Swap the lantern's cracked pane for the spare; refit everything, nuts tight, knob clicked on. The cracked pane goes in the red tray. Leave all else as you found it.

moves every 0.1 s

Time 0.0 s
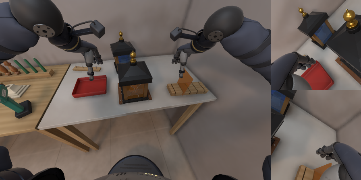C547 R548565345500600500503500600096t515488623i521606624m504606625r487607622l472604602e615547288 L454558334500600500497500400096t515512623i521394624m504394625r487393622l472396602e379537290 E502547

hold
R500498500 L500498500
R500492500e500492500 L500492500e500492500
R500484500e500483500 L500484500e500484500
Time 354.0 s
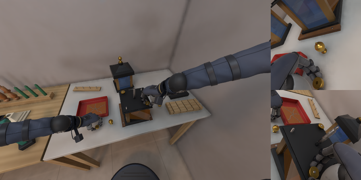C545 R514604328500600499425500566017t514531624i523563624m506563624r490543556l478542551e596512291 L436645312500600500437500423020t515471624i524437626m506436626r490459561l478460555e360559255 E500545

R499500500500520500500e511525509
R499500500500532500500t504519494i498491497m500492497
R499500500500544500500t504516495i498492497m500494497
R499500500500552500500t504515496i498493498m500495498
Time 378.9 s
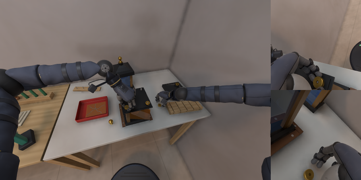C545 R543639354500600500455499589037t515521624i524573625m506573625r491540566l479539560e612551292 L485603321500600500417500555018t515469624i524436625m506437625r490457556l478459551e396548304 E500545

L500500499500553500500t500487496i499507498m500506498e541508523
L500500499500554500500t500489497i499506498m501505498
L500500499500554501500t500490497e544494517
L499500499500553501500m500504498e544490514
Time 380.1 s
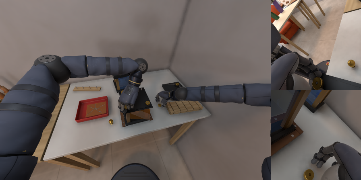C545 R543639354500600500455500589037t515521624i524573625m506573625r491540566l479539560e612550292 L485603321500600500552500586024t514473624i524434625m506434625r490457556l478459551e429543316 E500545

Lt500503500r500501501l500501501
Li500499500m500498500r500501502l501502503
Lt501501500i500499500r500502506l501502505
Li500499500r500501504l500501503
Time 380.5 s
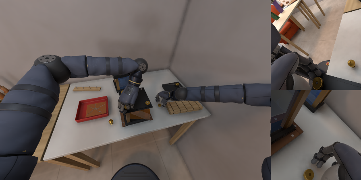C545 R543639354500600500455500589037t515521624i524573625m506573625r491540566l479539560e612550292 L485603321500600500552500586030t514476624i524432625m506431625r490458559l479461554e429543316 E500545

L500500500500486500500i500499500l500500502
L500500500500466500500r500502503l500500502e480502497
L499500500500452500500
L499500500500447499500r500501503e462501491
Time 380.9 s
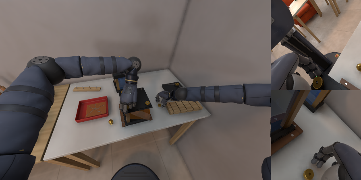C545 R543639354499600500455499589037t515521624i524573625m506573625r491540566l479539560e612551292 L485604321499600500513500599031t515476624i524431625m506430625r490461563l478461557e422544315 E500545

L499500499500447499500r500500502l501500502
L499499500500447500500e456494483
L500499500500447500500r500499501
L500499500501447499500r500499501l500500501e458489477
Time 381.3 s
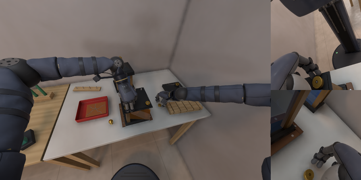C545 R543639354499600500455500589037t515521624i524573625m506573625r491540566l479539560e612550292 L485604322499600500439499579031t515476624i524431625m506430625r490461565l479461559e405542308 E500545

L499500499501447499500
L499499499501447499500e467480474
L500499499500452499500
L501499499500459499500e489468481
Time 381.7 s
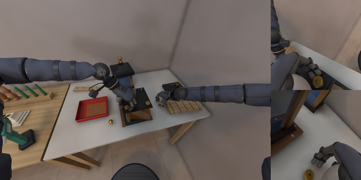C545 R543639354500600500455500589037t515521624i524573625m506573625r491540566l479539560e612551292 L485604322499600500401499516031t515476624i524431625m506430625r490460566l479461559e392534299 E500545

L501500500501464499500
L501500500501470500500e512454488
L501499499500478500500e520455490
L500499499500483500500
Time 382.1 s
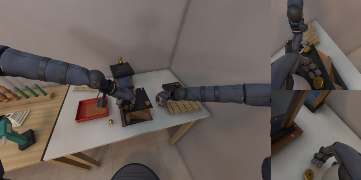C545 R543639354500600500455500589037t515521624i524573625m506573625r491540566l479539560e612550292 L485604322500600500404500473031t515476624i524431625m506430625r490460566l479461559e396517293 E500545

L500500500500485500500
L499500500500485500500e531463492
L499500499500485500500
L500500499500485500500
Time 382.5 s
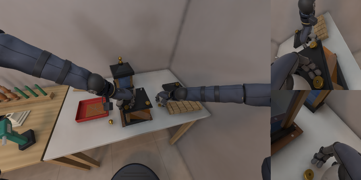C545 R543639354500600500455500589037t515521624i524573625m506573625r491540566l479539560e612550292 L484604321500600500411500455031t515476624i524431625m506430625r490460566l479461559e406503290 E500545

L500500500500480500500
L499500501500470500500
L499499501500462500500
L501499501500455500500e518508517
